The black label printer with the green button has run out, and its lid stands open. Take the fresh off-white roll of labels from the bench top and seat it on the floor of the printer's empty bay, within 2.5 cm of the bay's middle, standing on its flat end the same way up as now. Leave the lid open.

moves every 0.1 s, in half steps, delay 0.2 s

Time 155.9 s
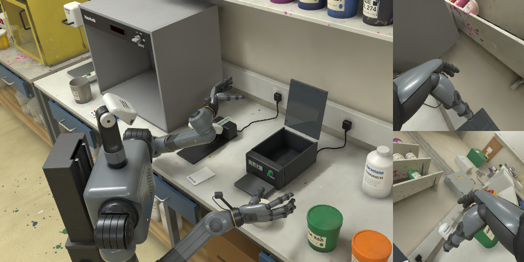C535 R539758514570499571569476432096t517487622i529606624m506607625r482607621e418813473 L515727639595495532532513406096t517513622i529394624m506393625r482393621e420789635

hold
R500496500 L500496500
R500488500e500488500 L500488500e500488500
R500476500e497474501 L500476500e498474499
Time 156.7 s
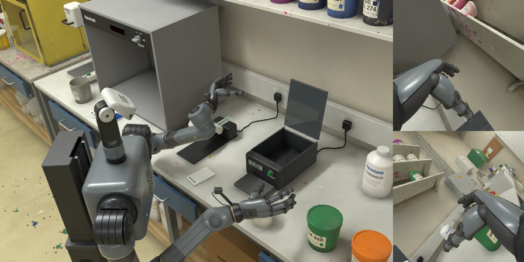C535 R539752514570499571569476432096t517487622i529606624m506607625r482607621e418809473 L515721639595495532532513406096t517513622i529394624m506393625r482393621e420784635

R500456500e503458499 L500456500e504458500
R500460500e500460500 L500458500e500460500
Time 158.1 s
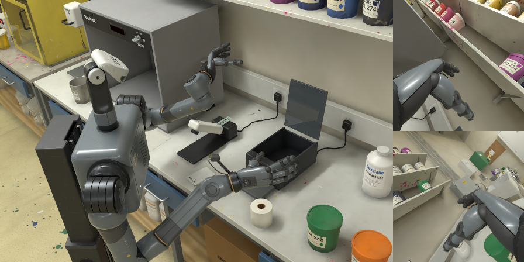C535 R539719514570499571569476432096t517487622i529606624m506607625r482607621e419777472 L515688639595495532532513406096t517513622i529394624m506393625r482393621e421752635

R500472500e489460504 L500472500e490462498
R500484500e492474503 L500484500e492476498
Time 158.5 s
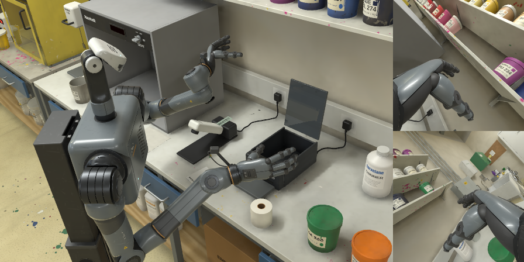C535 R539712514570499571569476432096t517487622i529606624m506607625r482607621e418768472 L515681639595495532532513406096t517513622i529394624m506393625r482393621e420744635

hold
hold
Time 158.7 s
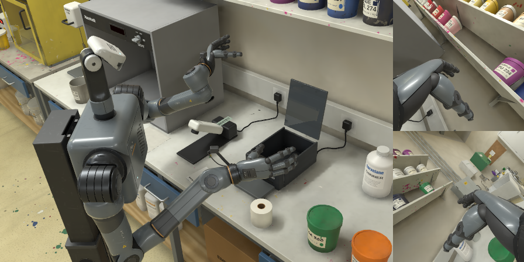C535 R539712514570499571569476432096t517487622i529606624m506607625r482607621e418767473 L515681639595495532532513406096t517513622i529394624m506393625r482393621e419742635

hold
R498498499 L506512487502504505500
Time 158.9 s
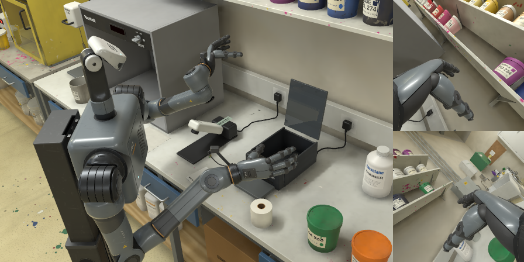C535 R540712514570499571569476432096t517487622i529606624m506607625r482607621e418767473 L516681639595495532532513406096t517513622i529394624m506393625r482393621e419743635

L517530473505508513500
L528548460505514522500e493494506
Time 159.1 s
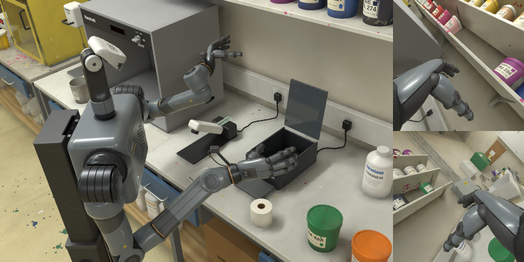C535 R539712514570499571569476432096t517487622i529606624m506607625r482607621e418767473 L516681639595495532532514406096t517513622i529394623m506393625r482393621e419743635

L535562450507518528500e491490509
L534570443506520529500e492490507
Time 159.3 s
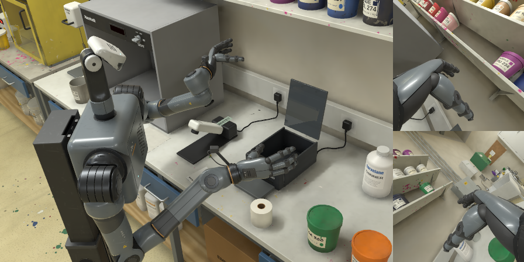C535 R539712514570499571569476432096t517487622i529606624m506607625r482607621e418767473 L518686635596501528527517405096t517513622i529394623m506393625r482393621e419743635

L528572440506520529500e493492506
L524570439506522529500e495492506
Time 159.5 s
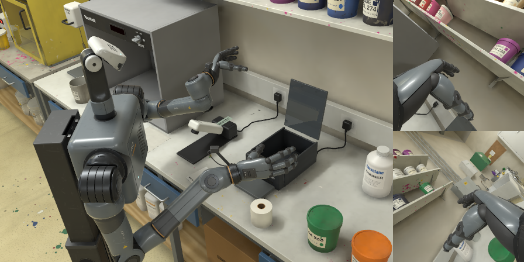C535 R539712514570499571569476432096t517487622i529606624m506607625r482607621e418767473 L522693629597510521519522404096t517513622i529394623m506393625r482393621e418742636

L523570438506522529500e499494506
L519572436506522529500e502494505
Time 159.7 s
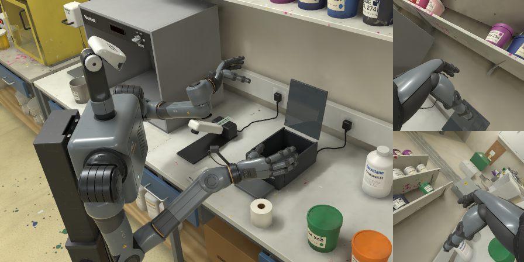C535 R539712514570499571569476432096t517487622i529606624m506607625r482607621e418767473 L525701622597520514509526404096t517513622i529394623m506393625r482393621e417741636

L516572437506522529500e505496504
L513572435506524529500e507498503
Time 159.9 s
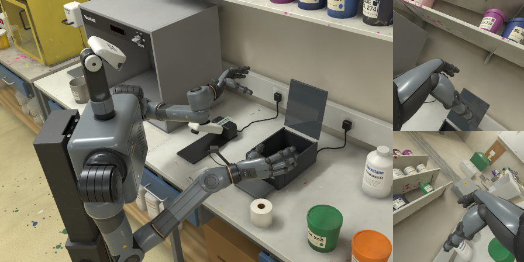C535 R539712514570499571569476432096t517487622i529606624m506607625r482607621e418767473 L527709615595530507498528404096t517513622i529394623m506393625r482393621e417740637

L511572434506524529500e512498503
L508572435504522529500e515500501
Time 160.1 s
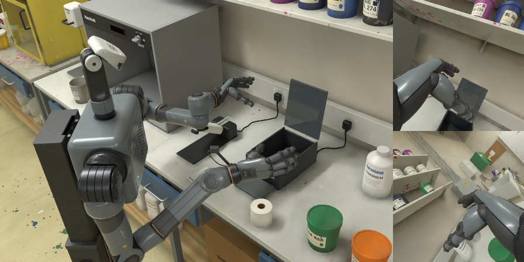C535 R539712514570499571569476432096t517487622i529606624m506607625r482607621e418767473 L528717608592540500487530406096t517513622i529394623m506393625r482393621e418740637

L506574435504522529500e519502498
L505574434504524529500e520504496
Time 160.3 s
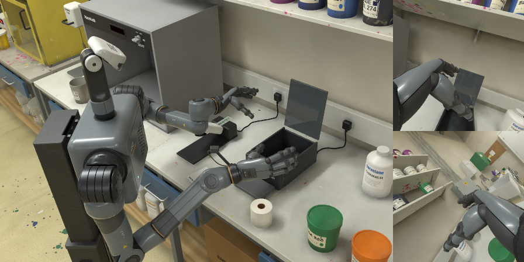C535 R539712514570499571569476432096t517487622i529606624m506607625r482607621e418767473 L529726600586550493476530408096t517513622i529394623m506393625r482393621e419740637

L503572433504524529500e523506493
L501572432504524529500e525510490
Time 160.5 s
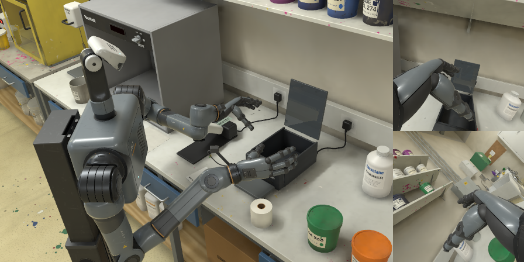C535 R539712514570499571569476432096t517487622i529606624m506607625r482607621e418767473 L530734593580559487465529411096t517513622i529394623m506393625r482393621e422740637

L500572434504524529500e526512488
L500572434504524529500e529512485
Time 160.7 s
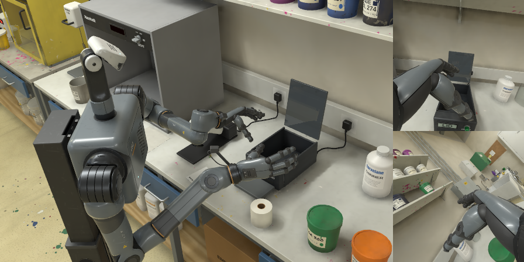C535 R539712514570499571569476432096t517487622i529606624m506607625r482607621e418767473 L530742585572567482454526415096t517513622i529394623m506393625r482393621e424741636

L499570431505524527500e532512484
L498570433505524527500e534514480
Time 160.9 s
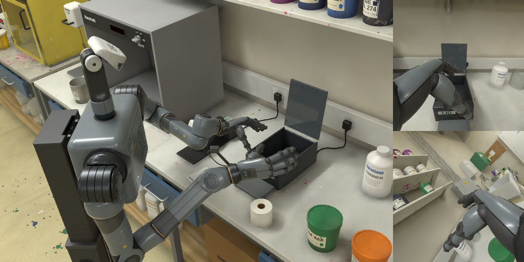C535 R539712514570499571569476432096t517487622i529606624m506607625r482607621e418767473 L529750578563574477444522420096t517513622i529394623m506393625r482393621e427742635

L498570433504524529500e534516479
L500570434504524529500e538514476
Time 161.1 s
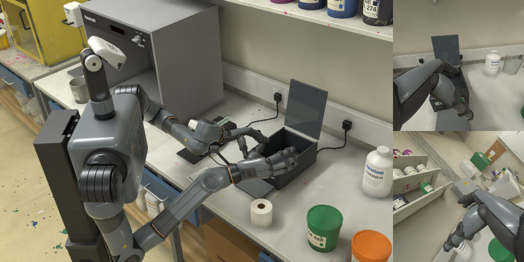C535 R539712514570499571569476432096t517487622i529606624m506607625r482607621e418767473 L529758570553581474435518426096t517513622i529394623m506393625r482393621e431743633

L499566436503522526500e537514473
L499554446503520521500e532512475
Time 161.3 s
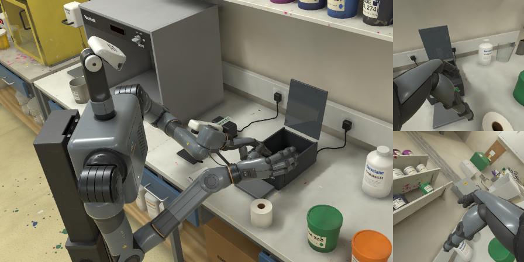C535 R539712514570499571569476432096t517487622i529606624m506607625r482607621e418767473 L528766562542586471427512432096t517513622i529394623m506393625r482393621e434745630

L500542458503516517500e527508480
L501532470502512514500
